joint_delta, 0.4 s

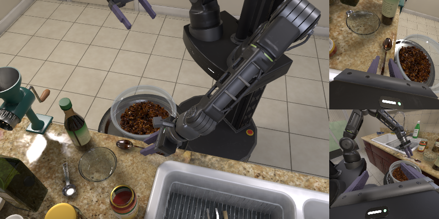R joints 80 41 90 107 4 75 85, 411 -119 235, -15 89 -43, 97 21 9, 110. L joints 21 26 3 100 27 34 91, 611 257 34, 44 -43 -79, -70 -71 0, 32. Torso joints 572. Camera 794 661 810, -32 -52 -79, -85 53 0

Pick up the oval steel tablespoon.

L500502500509507481503500
